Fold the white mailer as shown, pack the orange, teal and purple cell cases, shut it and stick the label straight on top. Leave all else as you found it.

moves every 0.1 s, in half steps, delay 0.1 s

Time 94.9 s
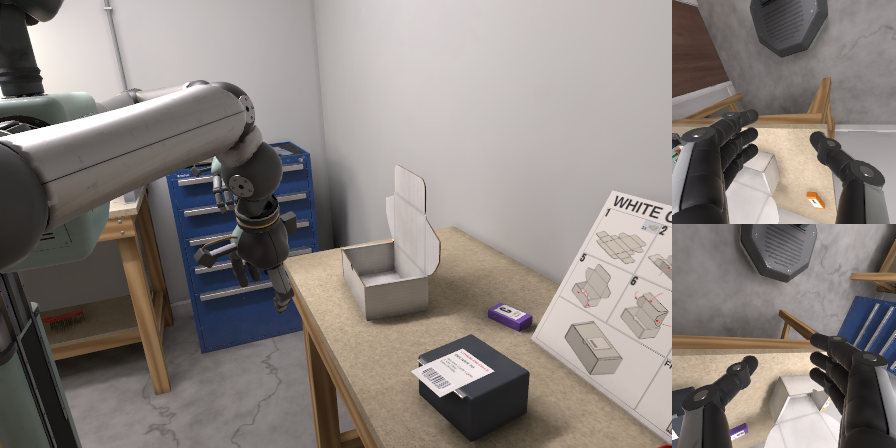C519 R468584412491591540443463574060t500460645i523538646m500538647r477537647e437519320 L429584534516591463503537593060t500539645i523463647m500462647r477462647e350518593

hold
hold
R497496499e501492502 L499496498
R497486499e500482500 L499486498e504482500
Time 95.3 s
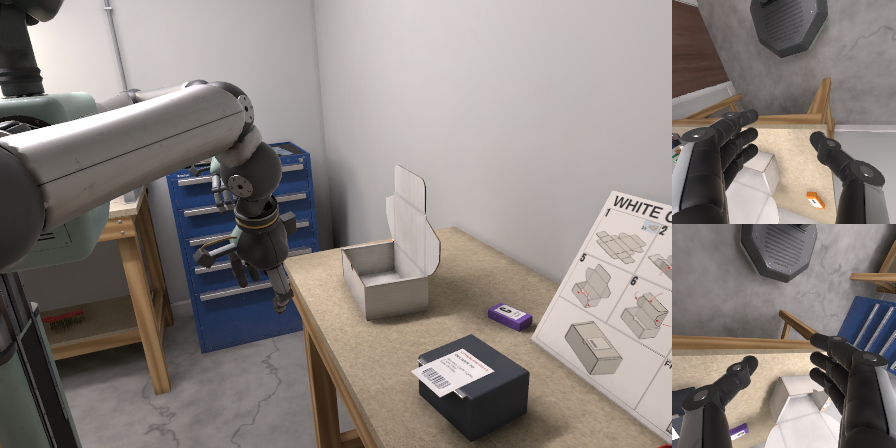C519 R468584412491591540443463574060t500460645i523538646m500538647r477537647e436519320 L428584534516591463503537593060t500539645i523463647m500462647r477462647e350518593

R497474499e500472500 L497474499e504470500
R497464499e501462502 L497464499e503460501
R497454499e501456502 L497454499e503456501
R497444499e501454502 L498444501e504452500
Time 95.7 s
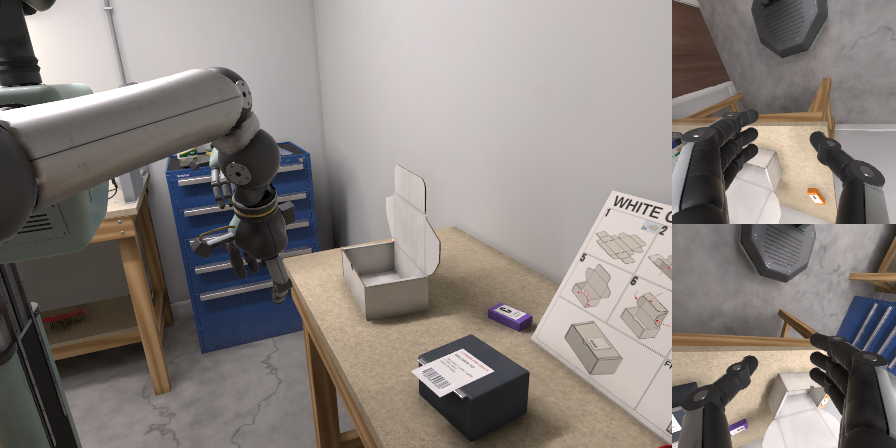C519 R468578412491591540443463573060t500460645i523538646m500538647r477537647e436511320 L429578534516591462504537593060t500539645i523463647m500462647r477462647e350510593

R497446499e501454502 L497446499e504452500
R497454499e503456501 L497454499e504456500
R498454501e503456501 L497454499e504456500
R498456501e503454501 L497454499e504454500
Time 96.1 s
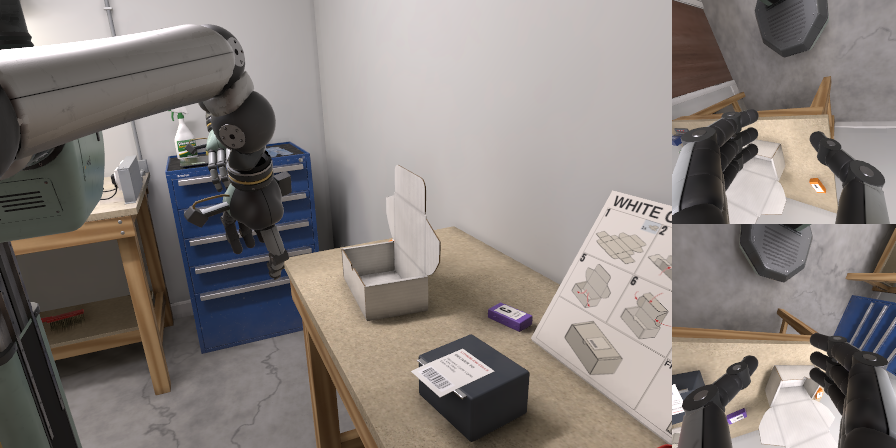C519 R468567412491591540443463574060t500460645i523538646m500538647r477537647e436502320 L428567534516591463503537593060t500539645i523463647m500462647r477462647e350500593

R498452501e501452502 L497452499e504452500
R499454498e501454502 L497456499e504454500
R497454499e500456500 L497454499e504454500
R497458499e500458500 L499456498e504458500
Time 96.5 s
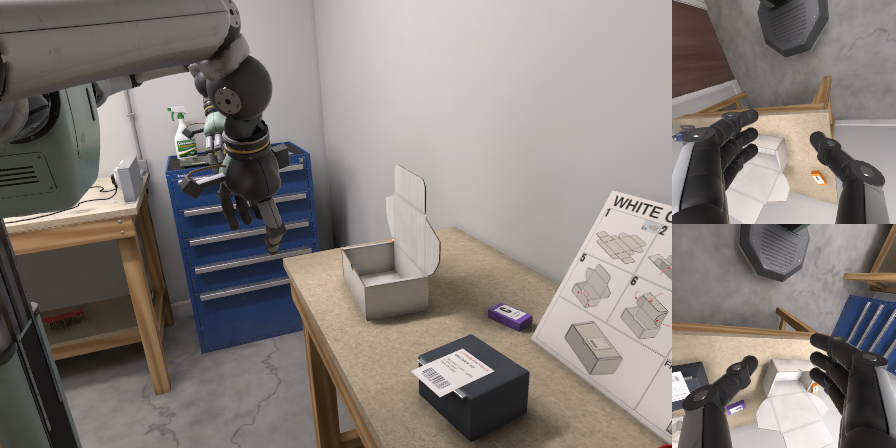C519 R468557412491591540443463574060t500460645i523538646m500538647r477537647e436492320 L428557534516591463503537593060t500539645i523463647m500462647r477462647e350491593

R497462499e501462502 L499462498e504462500
R497466499e503466501 L497468499e504466500
R497462499e503462501 L498462501e503460501
R499458498e501456502 L497458499e503456501
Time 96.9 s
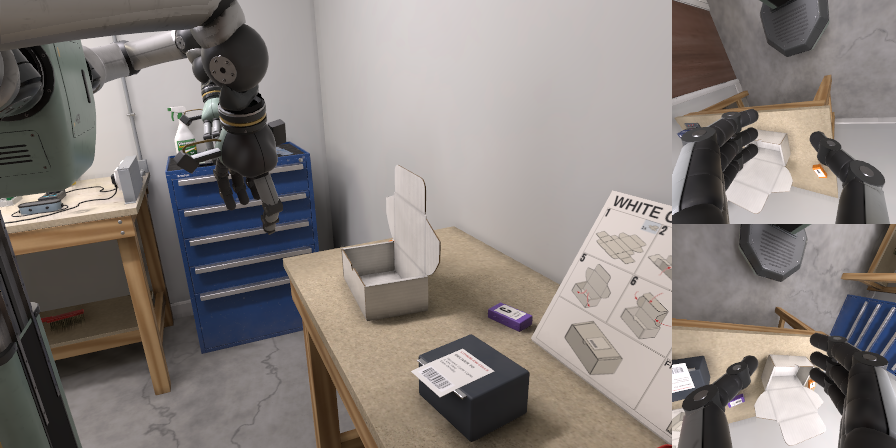C519 R468549412491591540443463574060t500460645i523538646m500538647r477537647e436484320 L428549534516591463503537593060t500539645i523463647m500462647r477462647e350482593

R499462498e500458500 L497462499e504458500
R497472499e501464502 L497472499e504464500
R497486499e503480501 L497486499
hold
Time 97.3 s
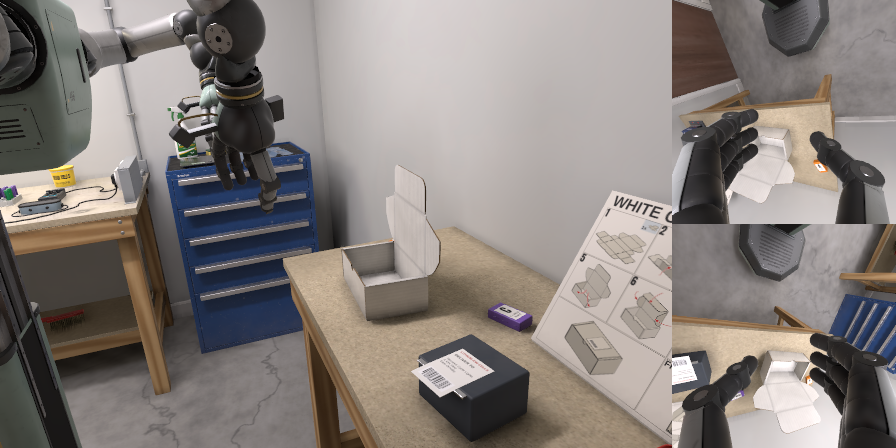C519 R468542412491591540443463574060t500460645i523538646m500538647r477537647e436476320 L429542534516591462504537593060t500539645i523463647m500462647r477462647e350475593

hold
hold
R497498499
hold
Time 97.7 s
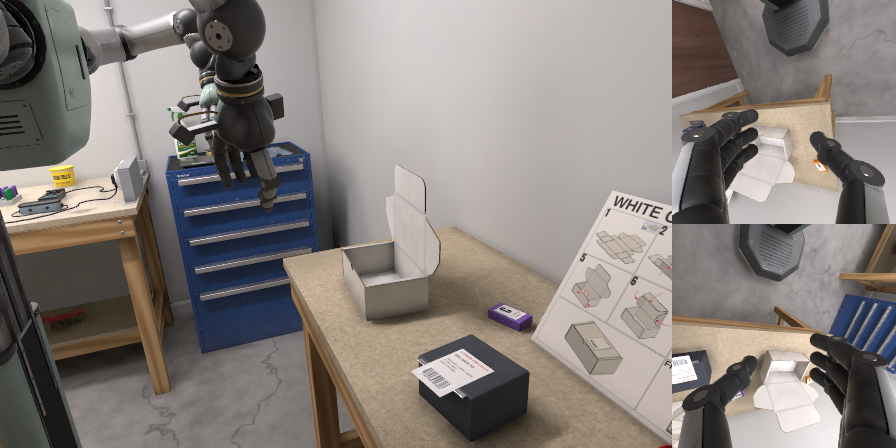C519 R468542412491591540443463574060t500460645i523538646m500538647r477537647e436477320 L429542534516591462503537593060t500539645i523463647m500462647r477462647e350476593

B501497502
B504491505
B509483510
B513474514
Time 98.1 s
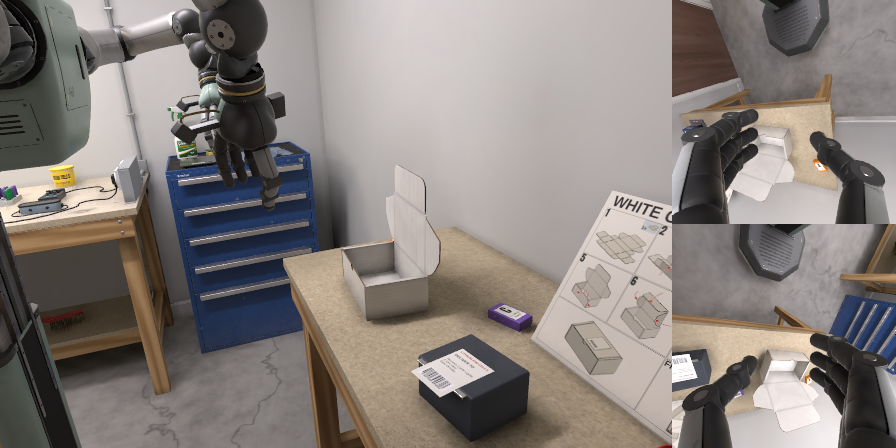C519 R470541412491592539442463573060t500460645i523538646m500538647r477537647e441477318 L429542533517591462502538593060t500539645i523463647m500462647r477462647e351476590

B517466518
B520460522
B524454526
B526449529
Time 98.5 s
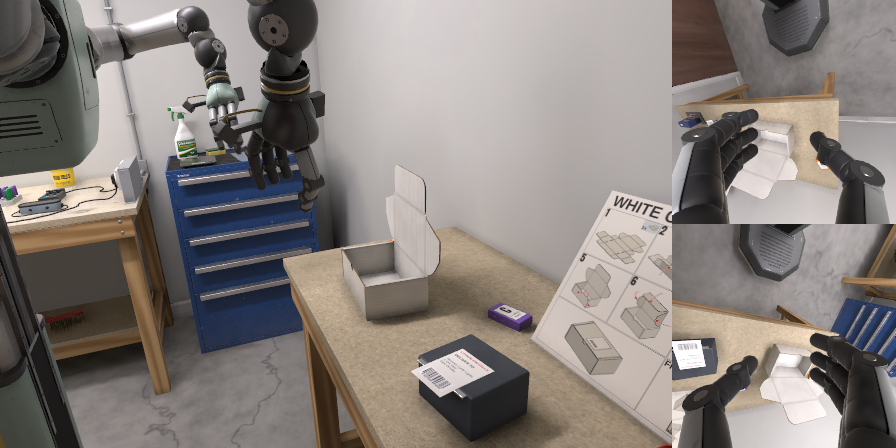C519 R487542405488591539438463569060t500460645i523538646m500538647r477537647e463477311 L438542523519591464496537593060t500539645i523463647m500462647r477462647e355475576

B528445531
B530442533
B532439534
B532439534
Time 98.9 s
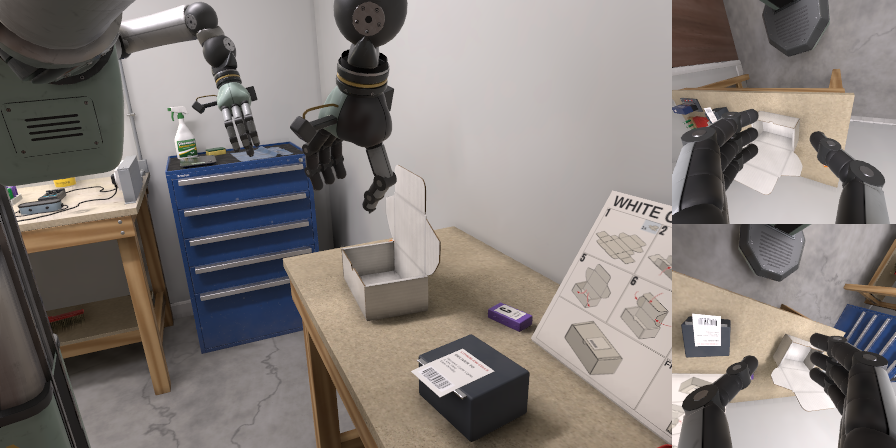C519 R510542399484591537431463562060t500460645i523538646m500538647r477537647e496477303 L450542512523591466487538592060t500539645i523463647m500462647r477462647e362476555

B532439534
B532440534
B530443533
B528446531
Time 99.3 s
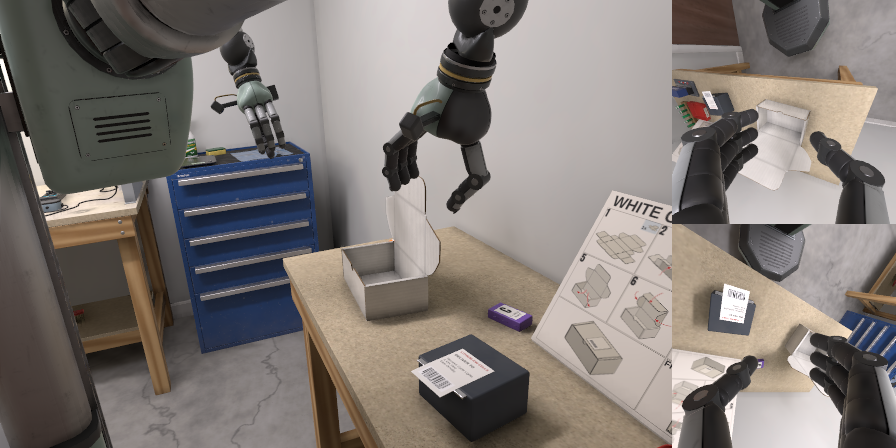C519 R536542394480591536425462555060t500460645i523538646m500538647r477537647e531477297 L464542500526591469478537590060t500539645i523463647m500462647r477462647e372476535

B526450528
B523455525
B519462522
B516469518
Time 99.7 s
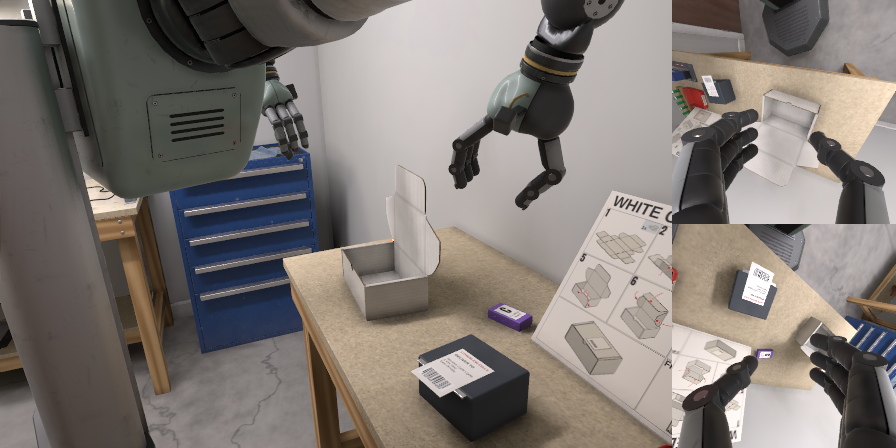C519 R556542393477591534421462549060t500460645i523538646m500538647r477537647e558477296 L476542493528591471471537588060t500539645i523463647m500462647r477462647e381476521

B512477513
B507485508
B503493504
hold
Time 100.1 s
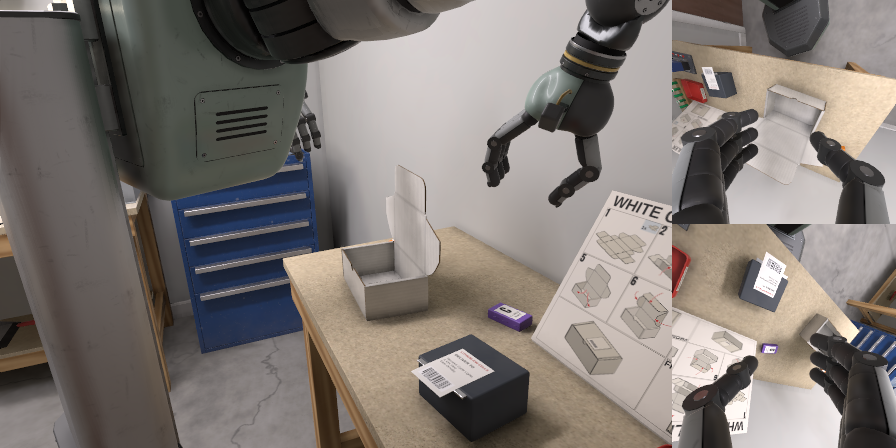C519 R562542393477591533420462547060t500460645i523538646m500538647r477537647e567477296 L480542491529591471468537587060t500539645i523463647m500462647r477462647e384476516

hold
hold
hold
hold
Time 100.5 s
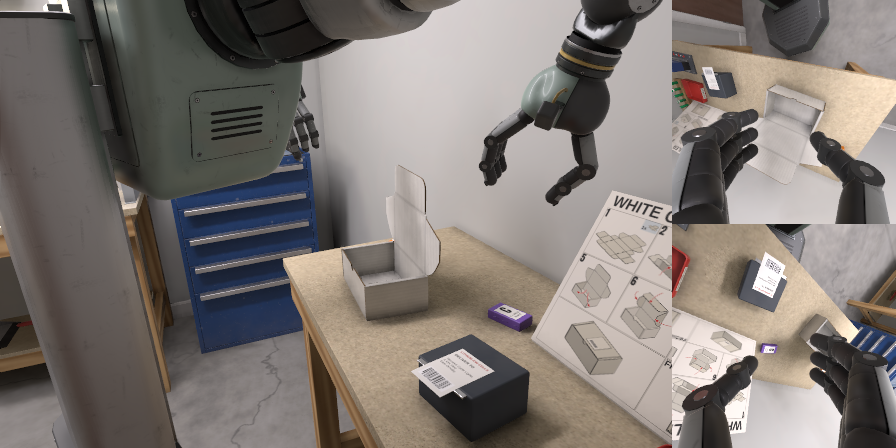C519 R561542393477591533420463547060t500460645i523538646m500538647r477537647e567477296 L479542491529591471468538587060t500539645i523463647m500462647r477462647e385476516

hold
hold
hold
hold
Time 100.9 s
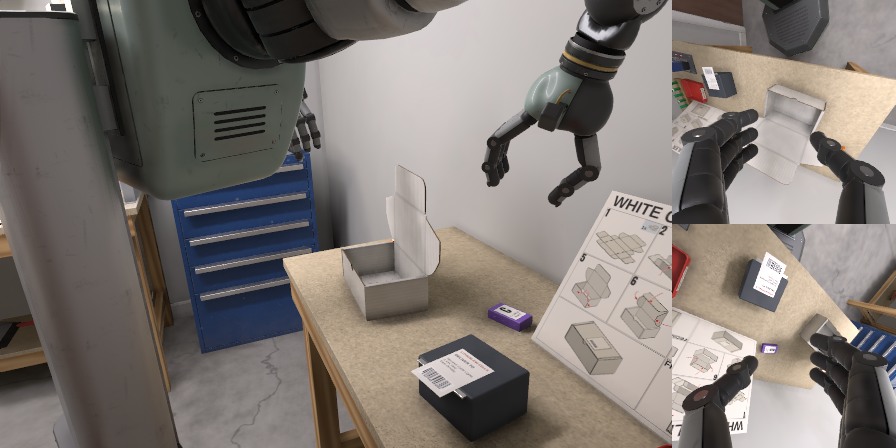C519 R562542393477591533420463547060t500460645i523538646m500538647r477537647e567477296 L479542491529591471468537587060t500539645i523463647m500462647r477462647e385476516

R519516466496510498500t500501500i500499500m500499500r500499500
R541534432495522496500
R551540417495526496500
R552540414494526497500
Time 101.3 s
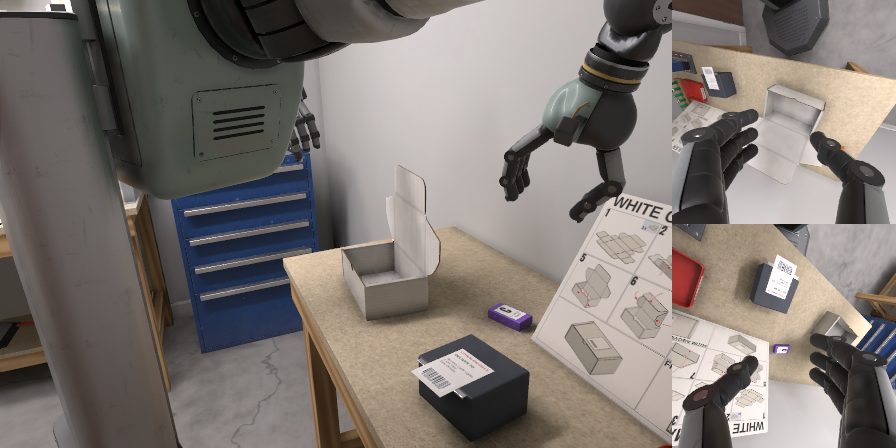C519 R569548382483593533426466557059t500461645i523537647m500538647r477537647e561482287 L479542491529591471468538587060t500539645i523463647m500462647r477462647e385476516

R548540416492526495500
R548540421492526495500
R549540422492526495500
R548538423492526495500
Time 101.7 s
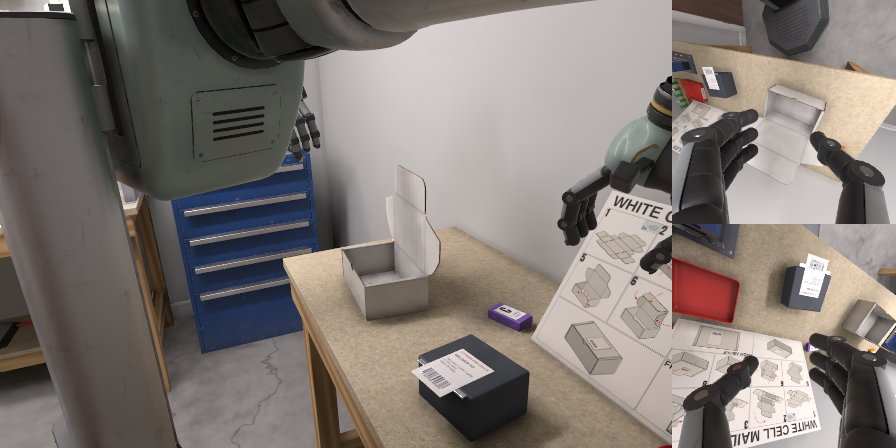C519 R581557364491595531438471572059t500461645i523537647m500537647r477537647e551488278 L479542491529591471468537587060t500539645i523463647m500462647r477462647e385476516

R547538422491526493500
R548540421491526493500e471492478
R550540420492526495500
R548540421492526495500
